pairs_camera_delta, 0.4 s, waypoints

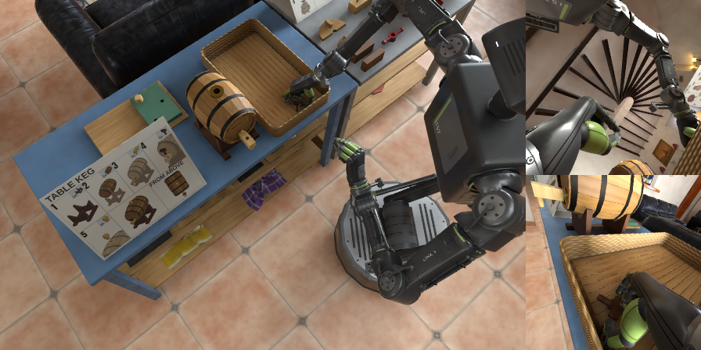R 134 -262 1505, -4 70 72, -98 -17 11, 29, tips 16 16 107, 16 77 107, 6 43 74, -10 40 66, -22 39 60. L 238 -104 1261, -67 -66 34, -24 62 74, 0, tips 15 -39 123, 17 -51 125, 6 -44 68, -10 -41 61, -21 -40 55. Base. Camera 2035, -4 -41 -91

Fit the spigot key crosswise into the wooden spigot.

R: position x=+0 y=+0 z=+0 rotation rx=+0.0 ry=-0.1 rz=+0.0 grip=-9 thumb thumb_x=+0 thumb_y=+5 thumb_z=-1 index index_x=+0 index_y=-6 index_z=+0 middle middle_x=+0 middle_y=+0 middle_z=+0 ring ring_x=+0 ring_y=+0 ring_z=+0 little little_x=+0 little_y=+0 little_z=+0 | L: position x=+0 y=+0 z=+0 thumb thumb_x=+0 thumb_y=-3 thumb_z=-1 index index_x=+0 index_y=+2 index_z=-1 middle middle_x=+0 middle_y=+0 middle_z=+1 ring ring_x=+0 ring_y=+0 ring_z=+0 little little_x=+0 little_y=+0 little_z=+0
